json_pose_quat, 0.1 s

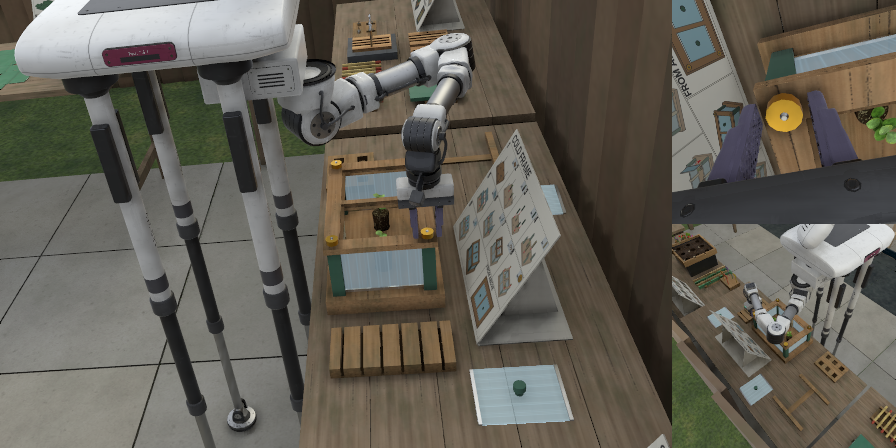R 468 -200 190, 0 -1 -100, -100 1 0, 37. Base. Camera 402 -1415 1058, -8 82 -56, 99 2 -11
{"arm": {"position": [0.468, -0.200, 0.190], "rotation": [0.003, 0.703, -0.711, 0.005], "gripper": 0.037}, "base": [0.000, 0.000, 0.000]}

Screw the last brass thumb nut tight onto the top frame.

{"arm": {"position": [0.467, -0.200, 0.190], "rotation": [0.002, 0.861, -0.509, 0.006]}}
